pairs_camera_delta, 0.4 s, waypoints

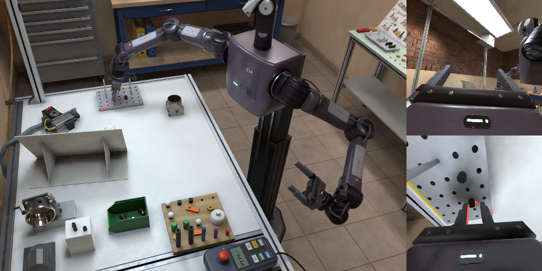R -494 -218 2102, -29 75 60, 14 65 -75, 28. L 321 142 1327, -75 -65 -15, 38 -60 71, 110. Base. Camera 1282, 3 -76 -65

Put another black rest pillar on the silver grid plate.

R: position x=+76 y=+69 z=-101 rotation rx=+0.5 ry=-10.1 rz=-9.0 | L: position x=+1 y=+1 z=+0 rotation rx=+0.1 ry=+0.0 rz=+0.0 | base forward=+0 left=+0 turn_left=+0.0
